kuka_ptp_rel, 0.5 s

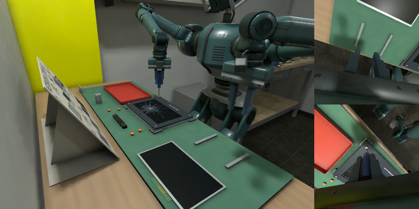R joints 124 32 -122 126 -71 65 22, 341 -111 115, 0 0 -100, -85 52 0, 17. L joints 131 74 -121 108 -77 95 -139, 398 378 181, 0 0 -100, 15 -99 0, 30. Torso joints 384. Base. Camera 834 639 392, -49 -77 -41, -84 53 2

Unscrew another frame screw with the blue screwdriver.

R: PTP_REL {A1 5.56, A2 -3.02, A3 -5.86, A4 0.15, A5 3.83, A6 -5.54, A7 54.36}
R: GRIP(0.0)
L: PTP_REL {A1 0.13, A2 -0.14, A3 0.09, A4 -0.10, A5 0.15, A6 0.19, A7 0.03}
SET_torso({t1 -1.5})
